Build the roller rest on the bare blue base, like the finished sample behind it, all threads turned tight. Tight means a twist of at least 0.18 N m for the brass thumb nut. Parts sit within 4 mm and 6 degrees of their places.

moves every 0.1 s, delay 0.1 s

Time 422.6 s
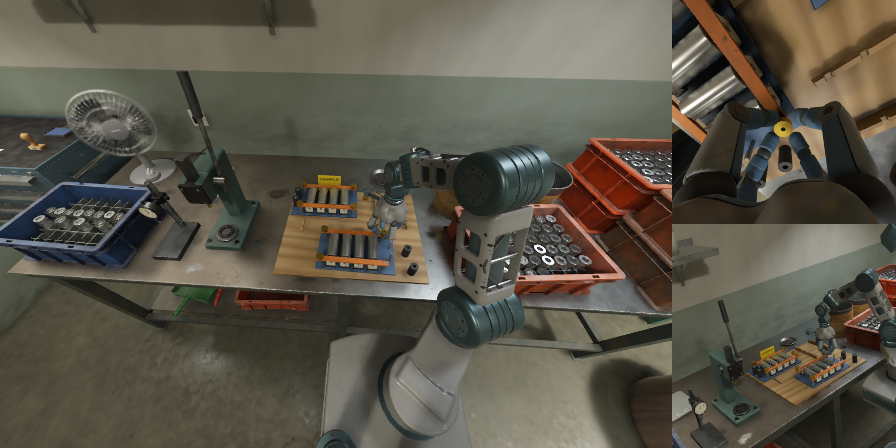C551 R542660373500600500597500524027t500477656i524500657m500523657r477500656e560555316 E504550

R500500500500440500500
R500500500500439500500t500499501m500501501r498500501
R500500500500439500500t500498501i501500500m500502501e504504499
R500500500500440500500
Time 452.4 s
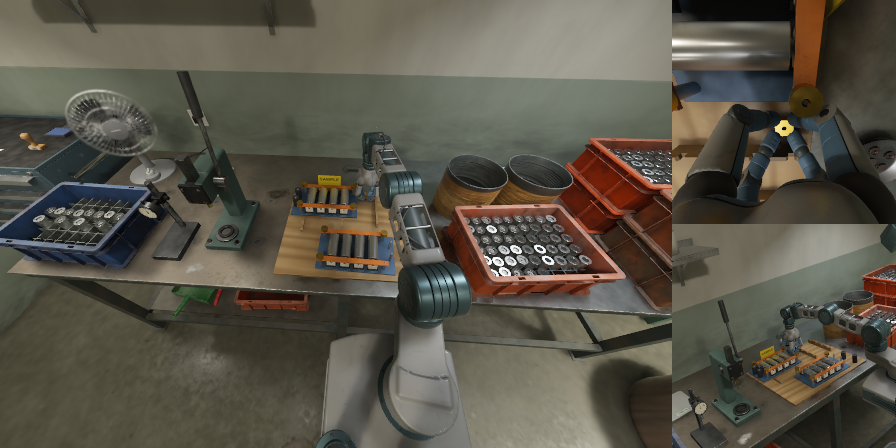C551 R532673433500600500576500565019t500481657i519500657m500519657r481500657e540600361 E504550

R500486500
R500473498500497500500i480500489
R501465488500485500500e509475489
R503466474499471500500
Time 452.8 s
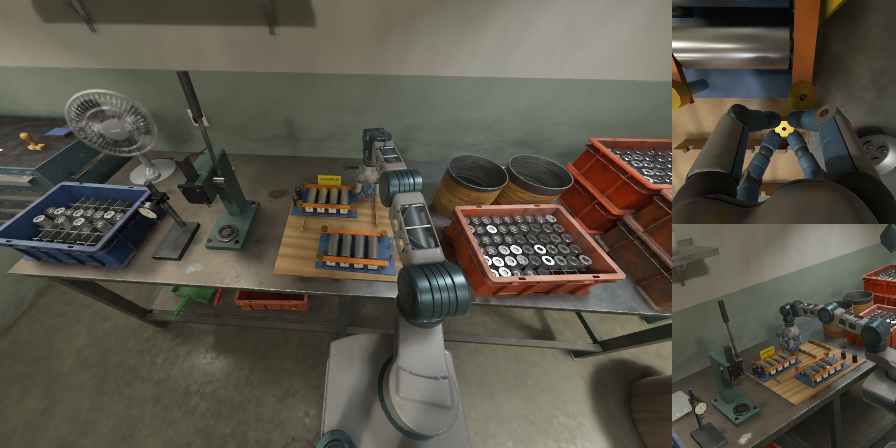C551 R532666432500600500573500569019t500482656i519500656m500519657r481500657e542595359 E504550

R505476463499462500500
R504488458500458500500
R503495458500457500500
R504497461499457500500
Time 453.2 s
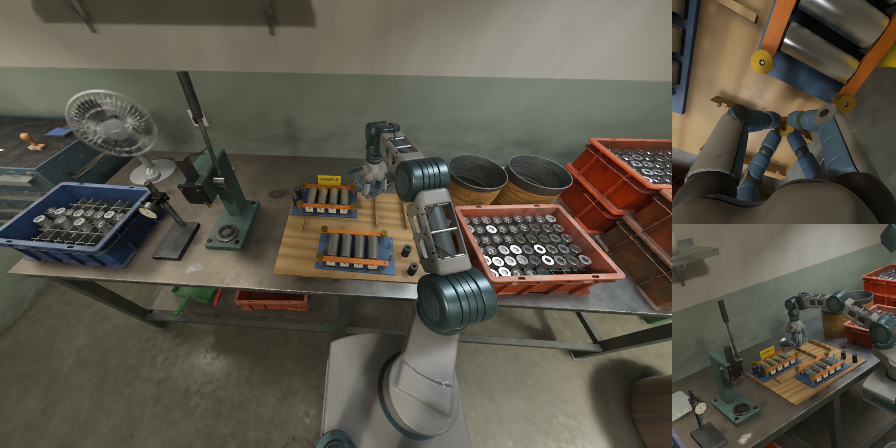C551 R533657417500600501525499597018t500482656i519500656m500519657r481500657e550578345 E504550

R503497464499456500500e515485472
R503497466499456500500e513486474
R504497466499457500500e511485475
R502497468499457500500e510486475
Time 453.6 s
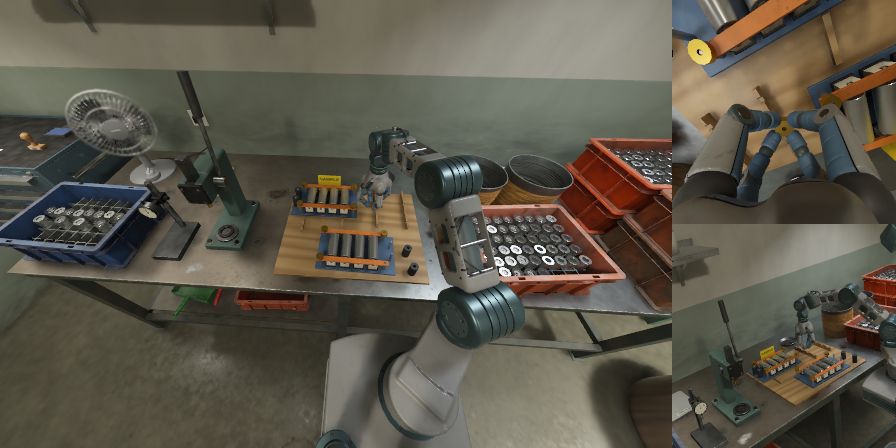C551 R534656403500600501469499595018t500482656i519500656m500519657r481500657e554573336 E504550

R502498468499456500500
R503497468499456500500
R503497468499457500500
R503498469500457500500
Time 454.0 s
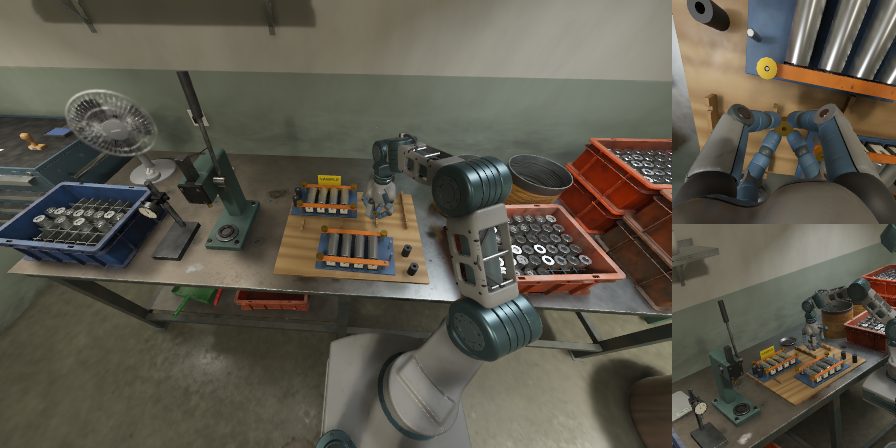C551 R535655388500600501414500551018t500482656i519500656m500519657r481500657e559565322 E504550

R503498468500456500500
R503497468499456499500
R503497467499457499500
R503497466499457500500
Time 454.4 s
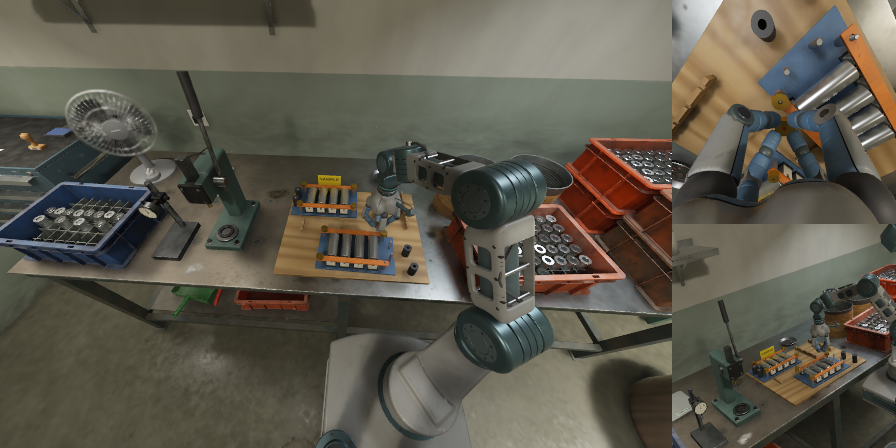C551 R536654376500600501400500497018t500482656i519500656m500519657r481500657e561561314 E504550

R503497463500456500500
R504497461500456500500
R504496458500457499500
R504497456499459499500
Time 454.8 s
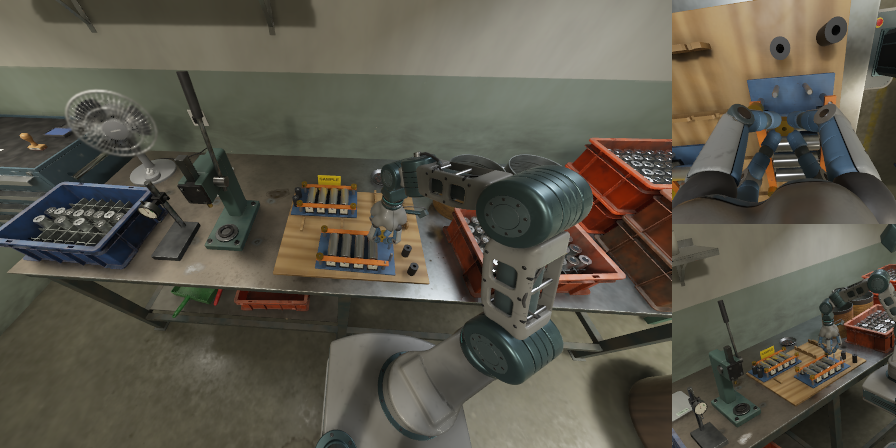C551 R538653358500600501427500431018t500482656i519500656m500519657r481500657e567554297 E504550

R503504462499466500500
R502510473499476500500
R501509486499488500500
R500505496e500503496
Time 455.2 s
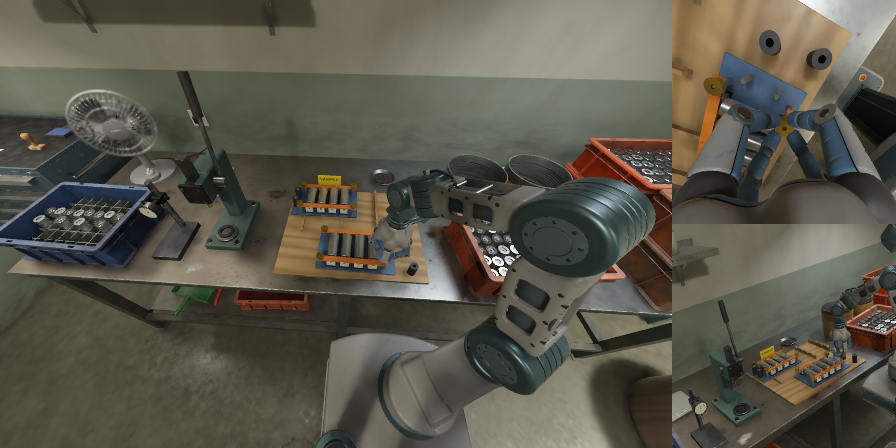C551 R539655344500600501462501408018t500482656i519500656m500519657r481500657e569551290 E504550

R500503500
hold
hold
hold
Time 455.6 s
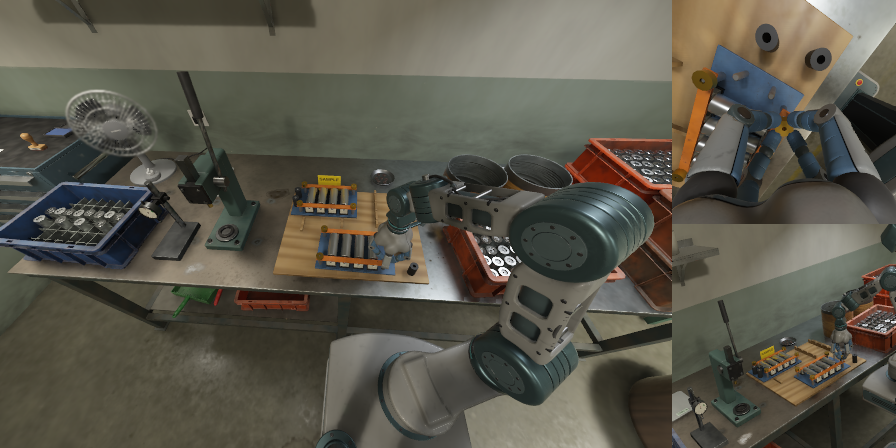C551 R539656343500600500465500406018t500482656i519500656m500519657r481500657e568553289 E504550

hold
R500501500
R499502501
R499503501
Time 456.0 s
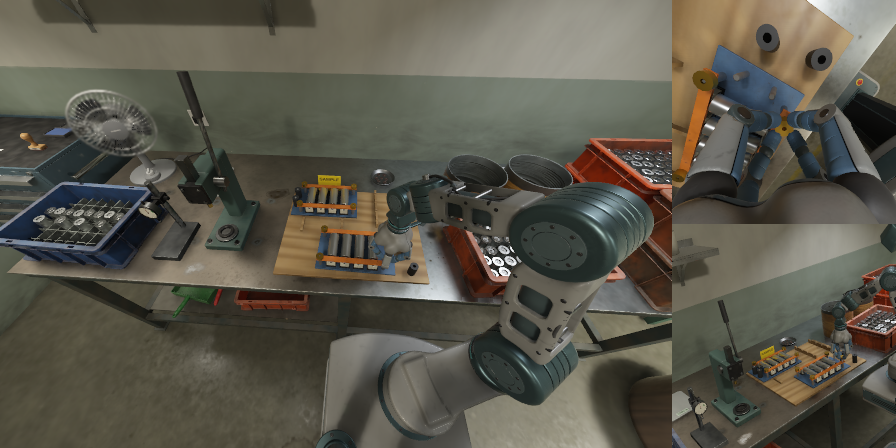C551 R539657343500600500464500407018t500482656i519500656m500519657r481500657e568553290 E504550

R500503500
R501505500
R500506500
R500506500
